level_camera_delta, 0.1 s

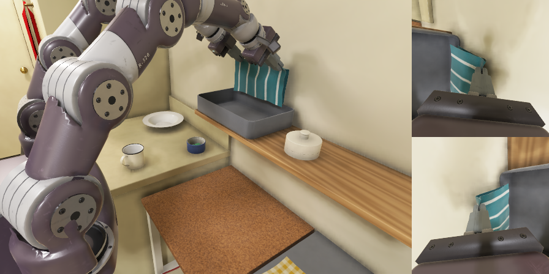R 215 149 770, 66 62 42, -53 78 -33, 2. L 121 153 935, 65 63 42, 53 -77 34, 2. Base. Camera 1473, 0 46 89, 100 0 0

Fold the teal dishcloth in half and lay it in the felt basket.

R500501500500500500498 L500500501500500500498 B500500500
